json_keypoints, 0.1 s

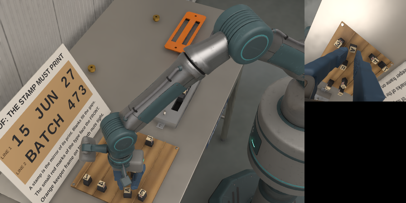R 585 314 62, 0 0 -100, 100 3 0, 21. Base. Camera 446 913 1129, 6 -65 -76, -100 -10 0
{"arm": {"points": [585.8, 313.8, 182.4, 564.9, 313.1, 62.5, 606.0, 314.4, 62.4]}, "base": [0.0, 0.0, 0.000]}

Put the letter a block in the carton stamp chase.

{"arm": {"points": [585.9, 313.8, 179.1, 564.9, 313.1, 59.1, 606.0, 314.4, 59.0]}, "base": [0.2, 0.1, 0.000]}
